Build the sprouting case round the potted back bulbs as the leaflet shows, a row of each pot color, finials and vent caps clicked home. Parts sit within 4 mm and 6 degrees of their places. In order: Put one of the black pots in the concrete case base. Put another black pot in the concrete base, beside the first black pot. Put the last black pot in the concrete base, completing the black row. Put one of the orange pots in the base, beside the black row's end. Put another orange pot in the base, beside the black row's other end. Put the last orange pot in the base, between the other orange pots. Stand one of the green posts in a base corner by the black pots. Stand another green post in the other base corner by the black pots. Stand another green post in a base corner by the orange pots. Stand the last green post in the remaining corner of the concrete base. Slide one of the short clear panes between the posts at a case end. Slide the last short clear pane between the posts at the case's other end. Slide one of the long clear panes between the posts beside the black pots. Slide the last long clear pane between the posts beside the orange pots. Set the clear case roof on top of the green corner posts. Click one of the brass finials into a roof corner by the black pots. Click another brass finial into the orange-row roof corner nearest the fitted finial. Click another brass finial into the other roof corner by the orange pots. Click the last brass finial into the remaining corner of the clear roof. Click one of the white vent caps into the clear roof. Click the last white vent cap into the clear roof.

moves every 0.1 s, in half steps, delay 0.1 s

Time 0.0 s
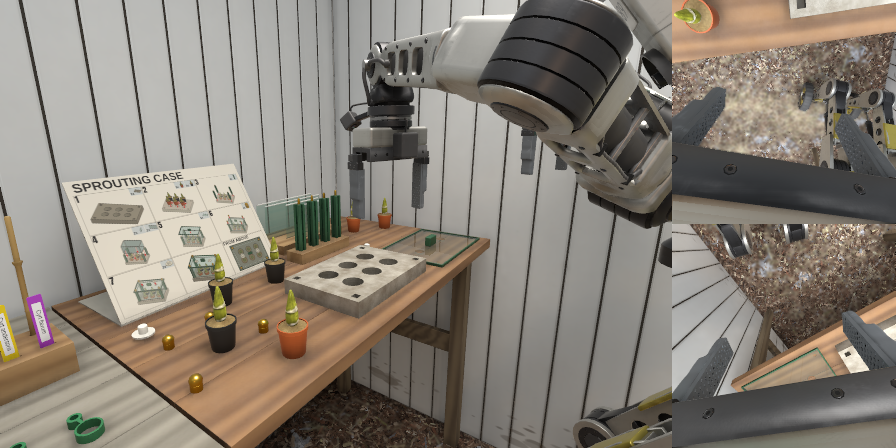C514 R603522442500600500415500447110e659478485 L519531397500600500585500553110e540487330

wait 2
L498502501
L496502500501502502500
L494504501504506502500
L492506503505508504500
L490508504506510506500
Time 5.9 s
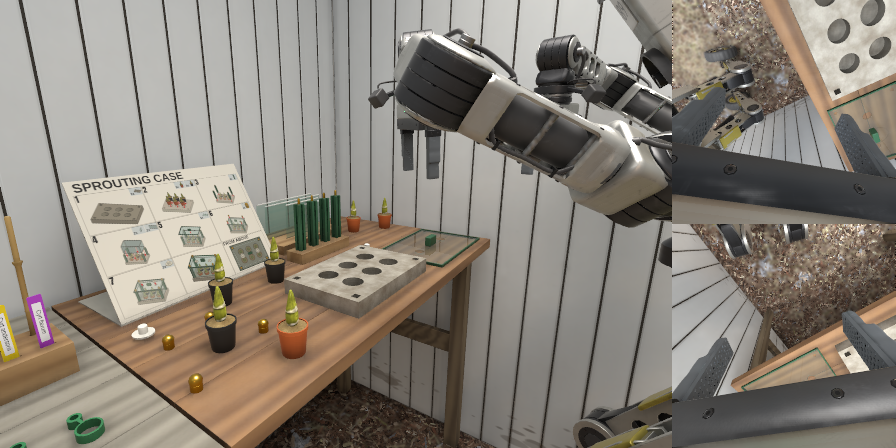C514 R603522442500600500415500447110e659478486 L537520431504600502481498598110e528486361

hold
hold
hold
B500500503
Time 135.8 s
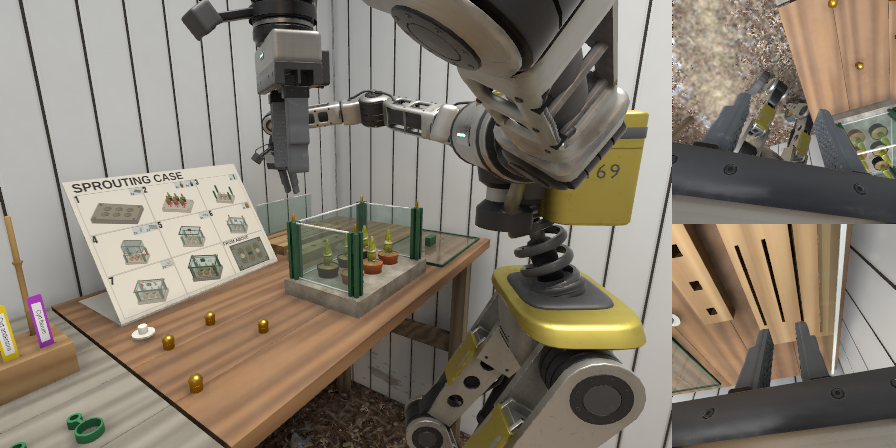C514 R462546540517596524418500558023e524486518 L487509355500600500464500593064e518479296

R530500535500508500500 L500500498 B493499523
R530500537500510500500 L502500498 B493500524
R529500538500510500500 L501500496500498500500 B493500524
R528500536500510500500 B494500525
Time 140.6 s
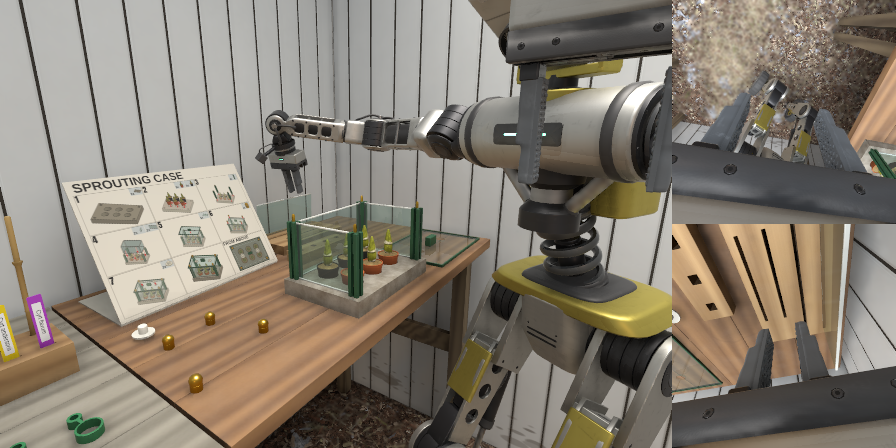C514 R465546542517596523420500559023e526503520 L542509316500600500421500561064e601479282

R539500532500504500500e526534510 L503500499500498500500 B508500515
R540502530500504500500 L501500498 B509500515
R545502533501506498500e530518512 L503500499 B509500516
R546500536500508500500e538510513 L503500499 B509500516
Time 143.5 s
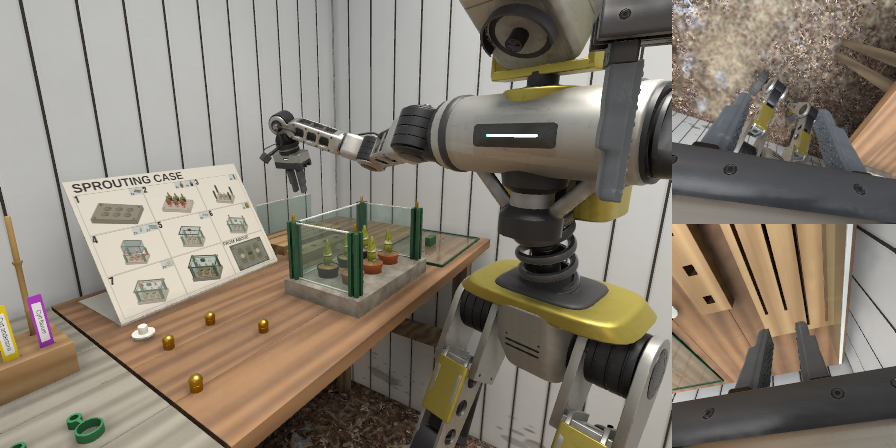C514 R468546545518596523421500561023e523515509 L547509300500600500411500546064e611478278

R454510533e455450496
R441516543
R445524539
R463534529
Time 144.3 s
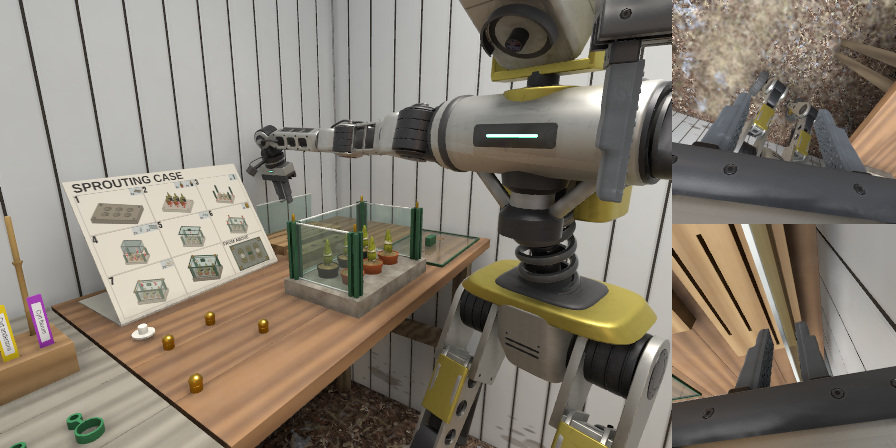C514 R455557556518595523421500561023e506506505 L547509300500600500411500546064e611478278

R501516503
hold
hold
R500500500500500500476
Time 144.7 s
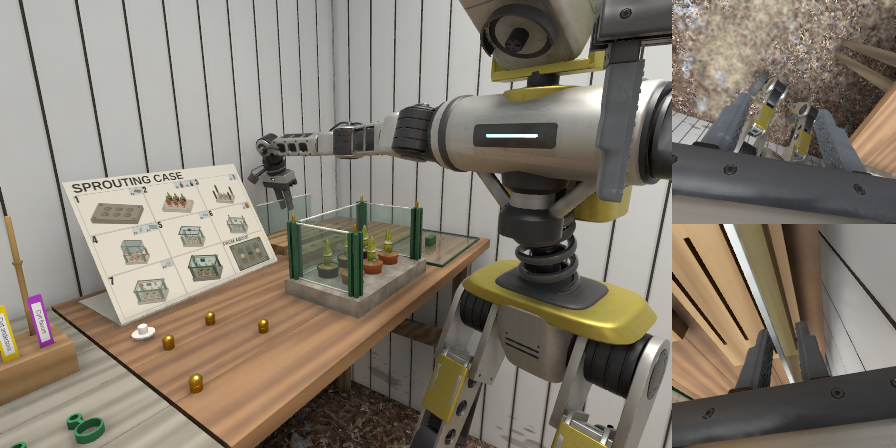C514 R455562556518596523421500561023e506507505 L547509300500600500411500546064e611478278

hold
hold
hold
hold
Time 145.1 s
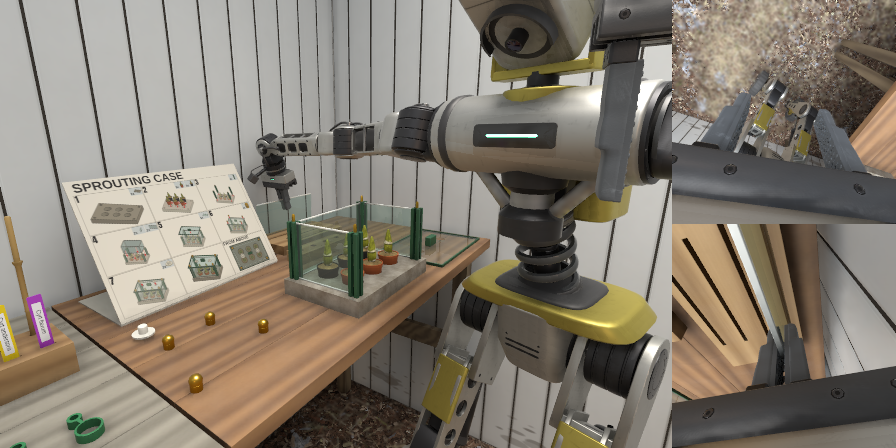C514 R455562557517596524421499561004e506507505 L547509300500600500411500546064e610478278

hold
R502486497
R502470497
R504454498
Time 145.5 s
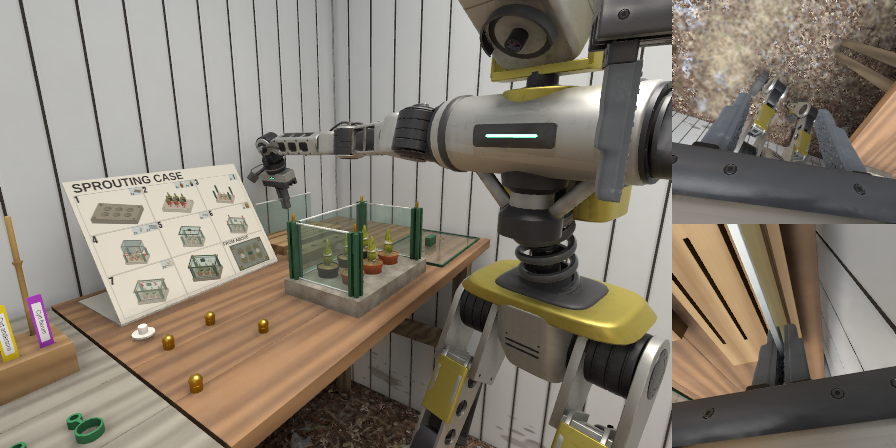C514 R455560556517596524421499561003e506507505 L546509300500600500411500546064e611478278

R505446496e500492500
R513444487e512498507
R522446476e536504515
R540464461e568508523
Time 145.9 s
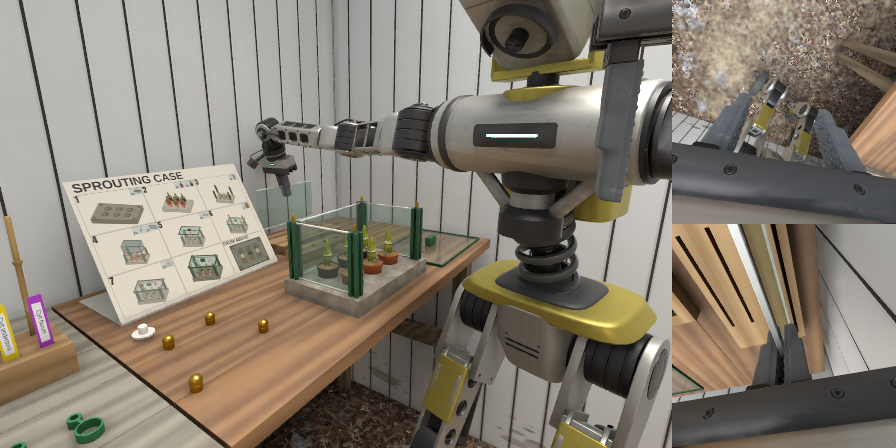C514 R456549554518596523421500561003e508506505 L546509300500600500411500546064e611478278

R553484448e585500526
R548496452e575488520
R534498464e549482512
R516500482
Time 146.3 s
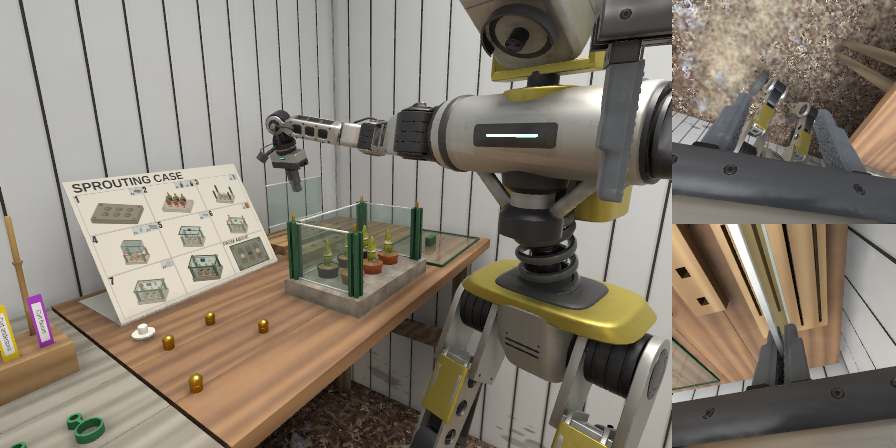C514 R467545544518595524421500561003e525505511 L547509300500600500411500546064e610478278

hold
hold
hold
R498500499
R493500496 B499500498
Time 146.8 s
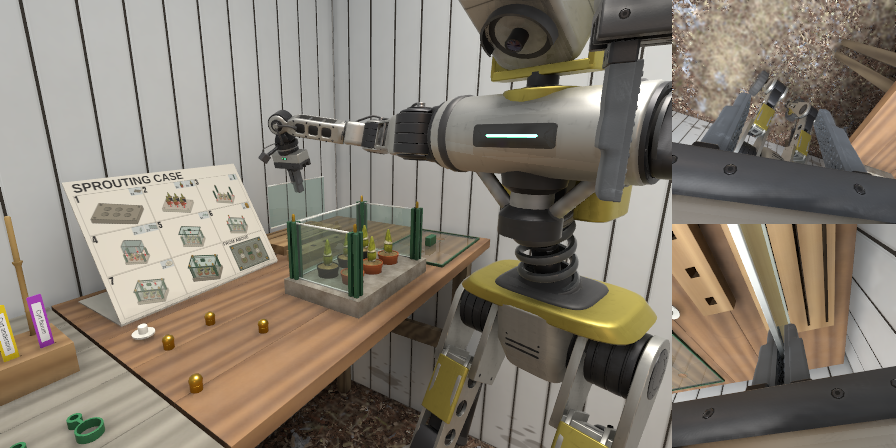C514 R467546544518596523421500561003e526504511 L547509300500600500411500546064e610478278

R489498491500498500500 L497500501 B497500495
R484498488 L493500503500502500500 B495500491
R478500482500498500500 L491500504500504500500 B494500488
R471500478500496500500 L489500503 B492500485
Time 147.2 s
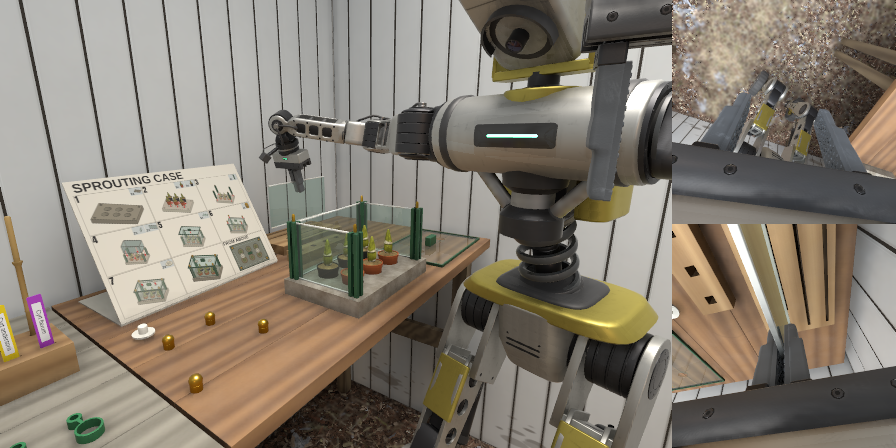C514 R468545544518596523421500561003e527504512 L545509302500600500412500548064e609478278

R463498472500496500500 L491500504500502500500 B491500483
R456498468500494500500 L493500505500502500500 B490500481
R451500464500494500500e462502490 L494500503500502500500 B489500479
R446500460500494500500e458504489 L493502501500502500500 B488500478
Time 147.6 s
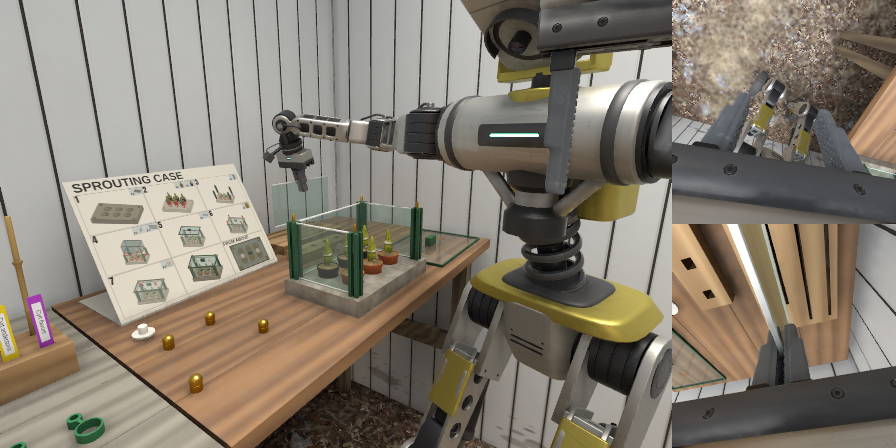C514 R471545547519595523422500563003e530503517 L541509307500600500416500554064e602477280

R443498457500492500500 L496500503500502500500 B488501478
R441498456500492500500 B489501478
R442498455502492501500 B490500479
R443500457499492502500 B490500481
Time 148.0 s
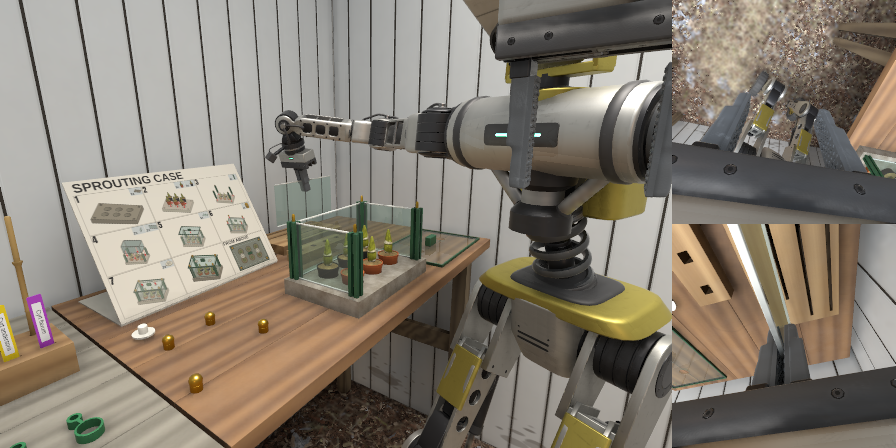C514 R472545548519595523423500564003e531503520 L539509313500600500420500560064e599477281

R446500459499492502500 L503500499 B491500483
R451498460500492500500 L506500496500498500500 B492500485
R458498466500492500500 L507500494 B494500488
R466500472500494500500 L507500494500498500500 B496500491
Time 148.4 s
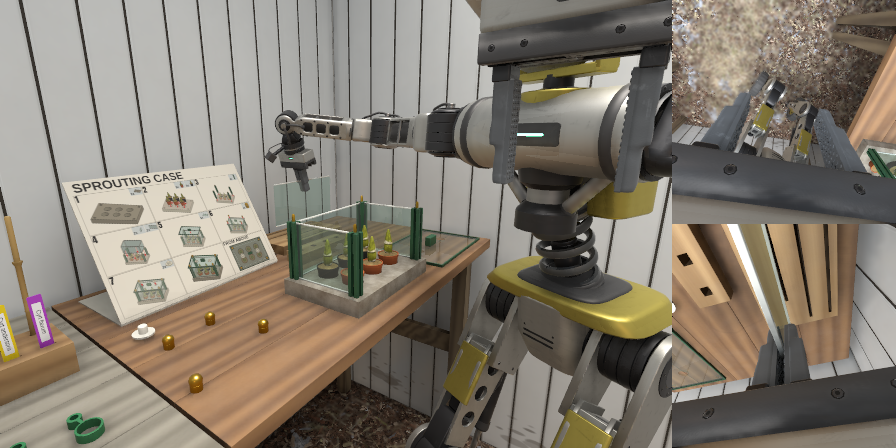C514 R471545547519596523422500563003e532502522 L538509317500600500423500564064e596478282

R474500477500496500500 L508500495500498500500 B498500495
R479498482500496500500 L511500493500496500500
R482498485500496500500 L510500495 B500500499
R490498488 L506500496 B500500498
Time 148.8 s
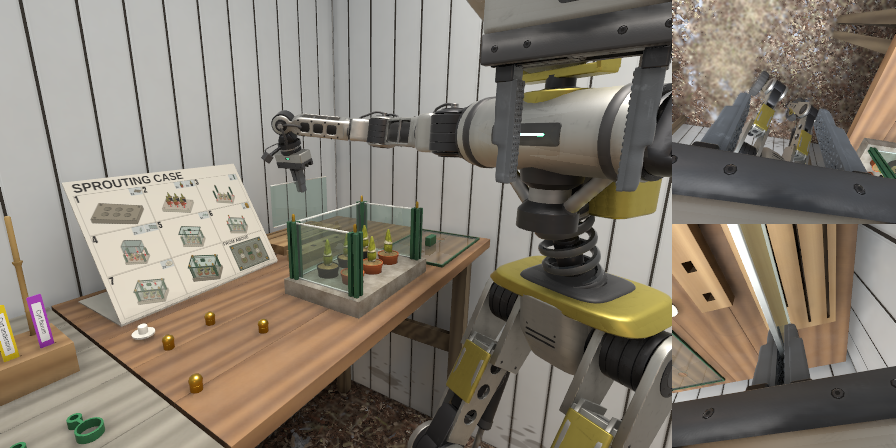C514 R468546545518596523421500561003e529501521 L539509317500600500423500563064e597478282

R494500493 B500500497
R496500494500498500500 L497500501 B501500495
R496500494 B501500494
R494498494500498500500 L495502502 B502500493
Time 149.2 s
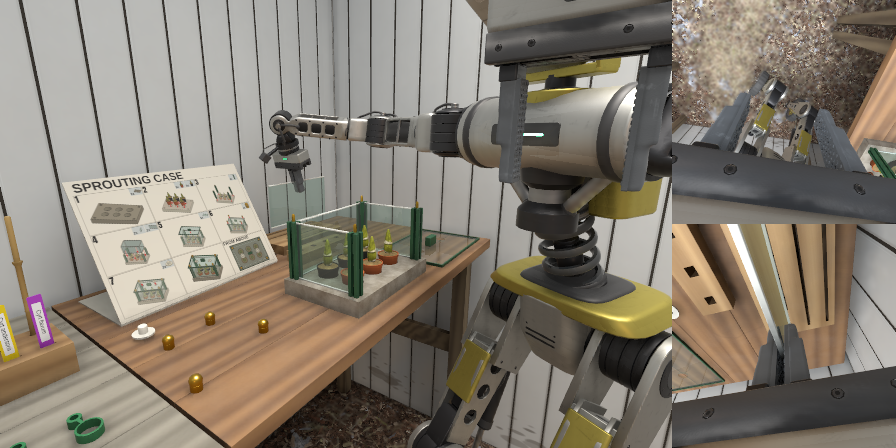C514 R468546544518596523421500561003e529501522 L538508317500600500423500564064e595478282

R493498491500498500500 B502500492
R491498489500498500500 L497500503500502500500 B502500490
R489500488500496500500 L497500503 B502500489
R487500487500496500500 L497500503 B502500488
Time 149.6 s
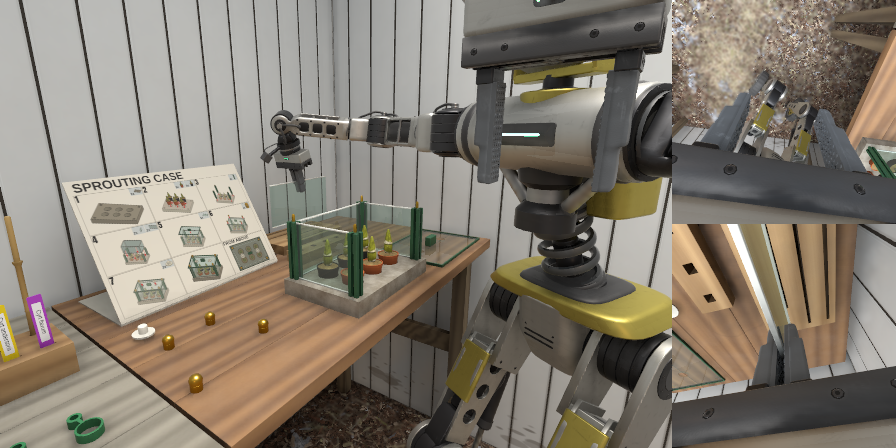C514 R469545545518595523422500562003e530501522 L535509319500600500425500566064e592478282

R485500482500496500500 L496500501 B503500487
R483498480500496500500 L497500501500502500500 B503500486
R481498480500494500500 L498500501 B503500485
R479498479500494500500 L498500501 B503500484
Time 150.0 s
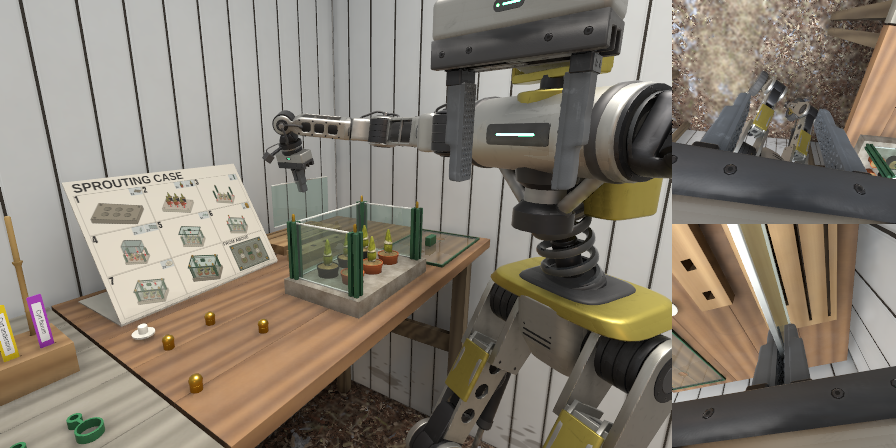C514 R470546546519595523422500563003e531501523 L530509321500600500428500570064e585478282

R479498478500494500500 L497500503 B504500483
R477500475500494500500 B504500482
R474500473500494500500 L498500501500502500500 B504500481
R473498473500494500500 L498500501 B504500480
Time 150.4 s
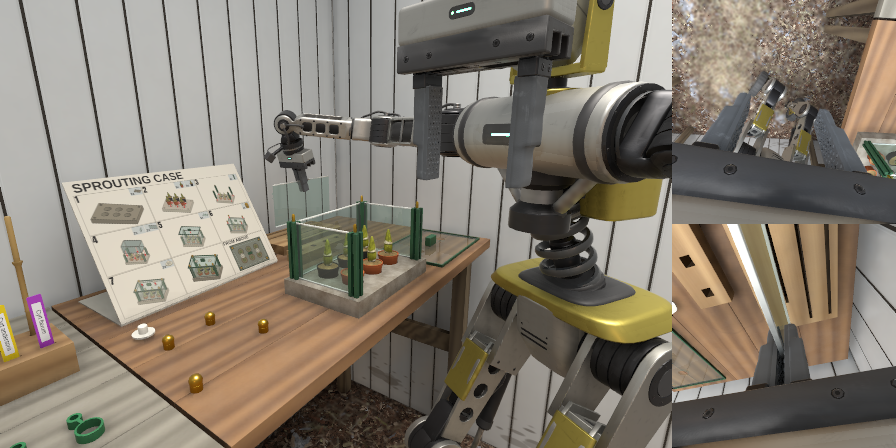C514 R471546547519595523422500563003e532501524 L523509324500600500432500574064e576478282

R473498472500492500500 L498500502 B504500479
R471500470500492500500 L498500502 B504500479
R469500468500492500500 L498500502 B505500478
R467500468500492500500 B505500478
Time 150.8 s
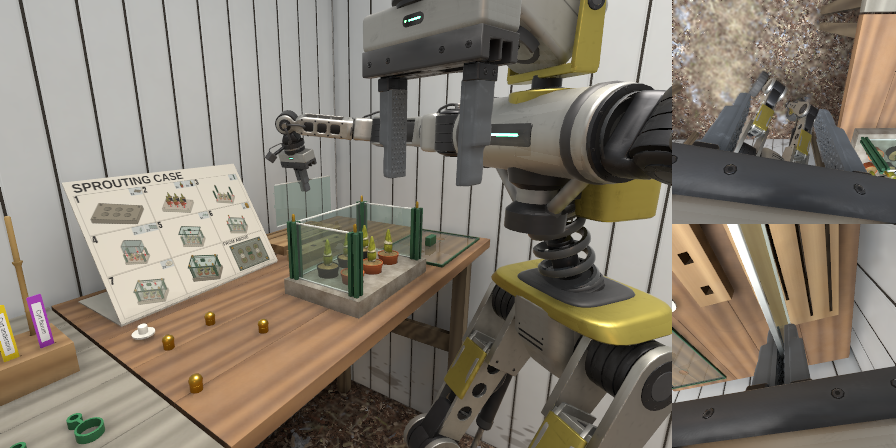C514 R472546548519595523423500564003e533501525 L516509329500600500438500579064e564478283

R467500467500490500500e475496488 L498500502 B505500477
R466498465500490500500e476496487 L500500502500502500500 B505500476
R468498464500492500500e473496487 L500500502 B505500476
R465500464500492500500e471498485 B505500476
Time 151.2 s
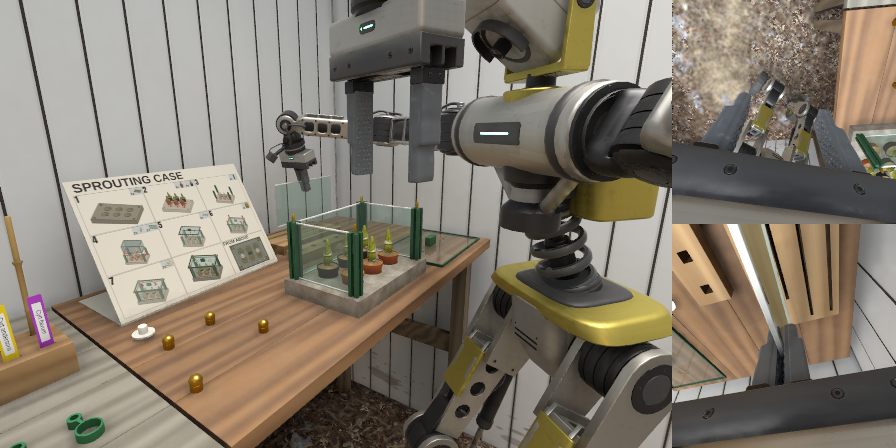C514 R472546548519595523423500563003e533500526 L509509334500600500444500583064e556477284

R463498463500490502500e471496486 B505499475
R462498464500490502500e473492484 L500500502 B505499475
R462498462500490500500e471494485 B505500475
R461498459500490500500 B505500475
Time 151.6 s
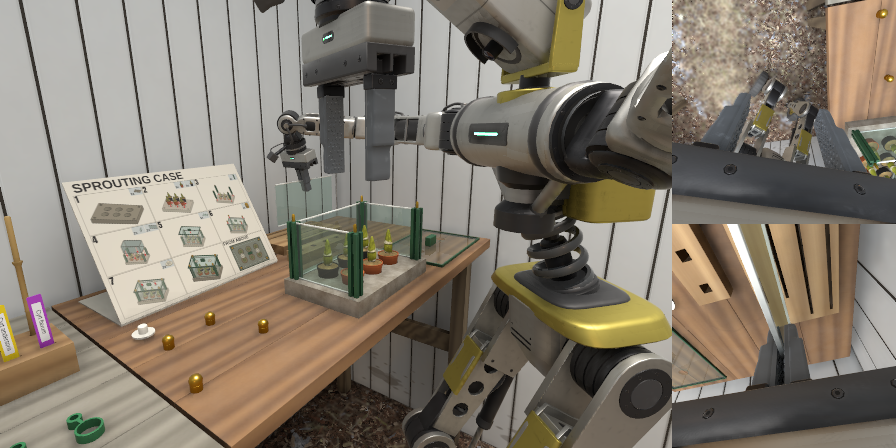C514 R473546549519596523423500564003e534499527 L501509340500600500450500587064e544477287

R462500458500490500500 L500500496 B505500475
R461500461500490500500 L500500498 B505500475
R463500461500490500500 B506500475
R462498460500490500500 L498500500 B506500475
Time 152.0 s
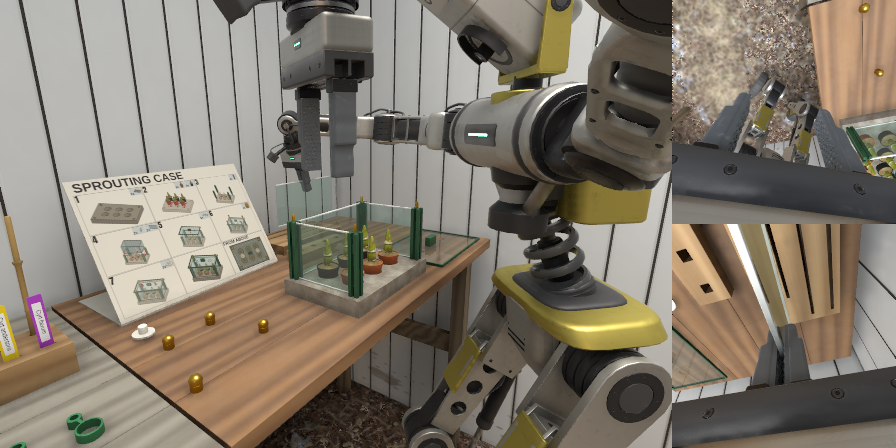C514 R473546548519595523423500564003e534499527 L494509347500600500458500591064e531477291

R461498463500490500500 B505500475
R463500463500490500500 B505500475
R464500462500490500500 L502500500 B505500475
R461500461500490500500 B505500476
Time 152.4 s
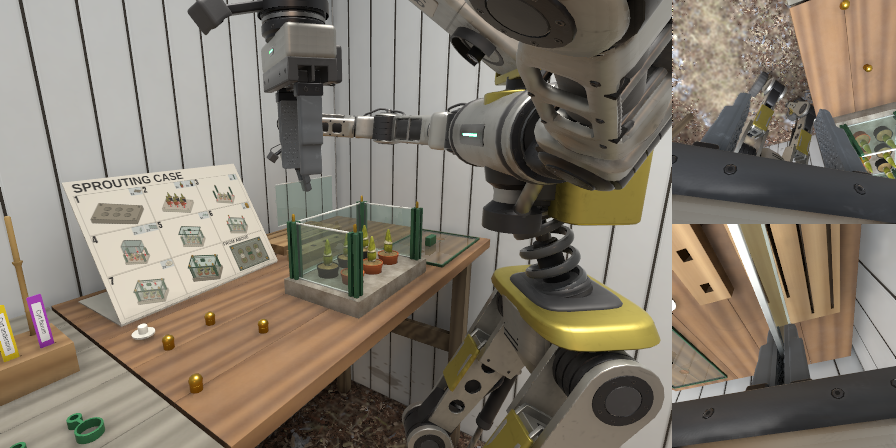C514 R473546548519595523423500564003e534499527 L488509353500600500464500593064e522477294

R460498461500490500500 L502500498 B505500477
R461498462500490500500 B505500477
R463498464500490500500 B505500477
R465500466500490500500 B504500478
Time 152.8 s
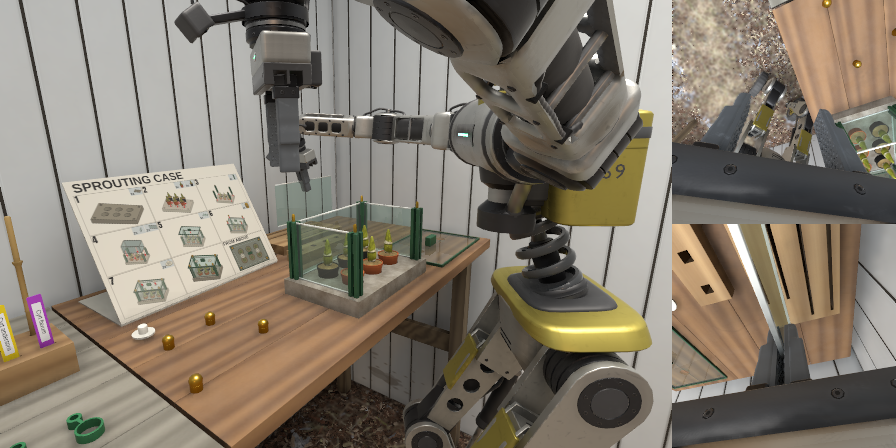C514 R473546548519595523423500564003e533499526 L482509360500600500471500596064e510477299

R466498466500492502500 L502500498 B504500479
R467498465500492502500 L503500497500498500500 B504500480
R466498465500492500500 L501500498 B504500481
R466500468499492498500 L499500498 B504499482
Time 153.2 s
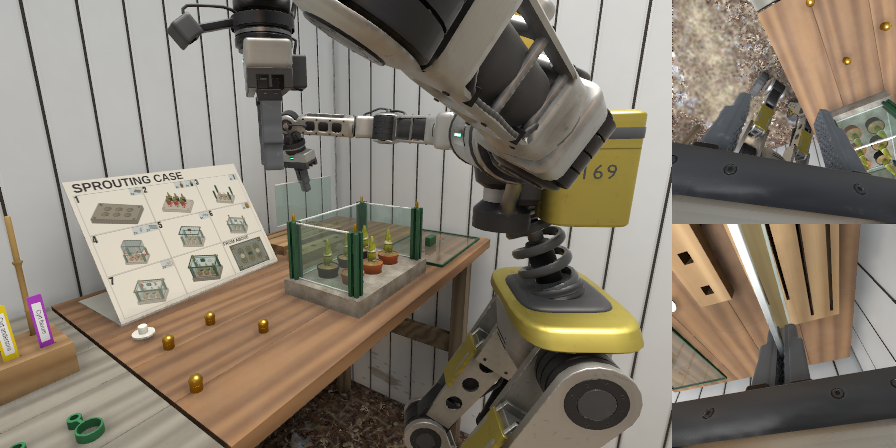C514 R472545547518595523423499563003e533499525 L478509366500600500476500597064e503478304

R469500471500492500500 L501500496 B504499482
R471500473500492500500 B504500483
R473498473500492500500 L501500497 B503500484
R474498471500494500500 L501500496 B503500485
